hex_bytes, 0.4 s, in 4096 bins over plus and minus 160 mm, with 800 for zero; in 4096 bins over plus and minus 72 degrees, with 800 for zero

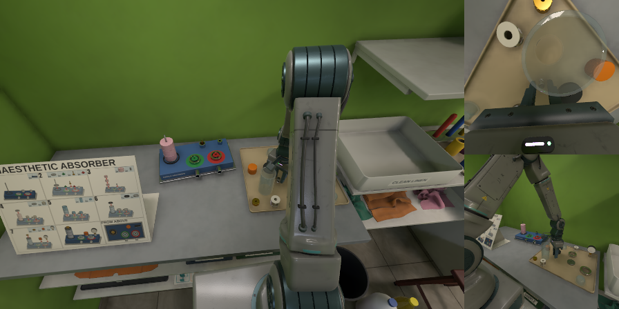R 187 690 514, -1 100 0, -77 -1 63, 23. Base. Camera 723, 0 73 68, 100 0 0

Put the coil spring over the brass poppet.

80B81A795800800800EA2800800800
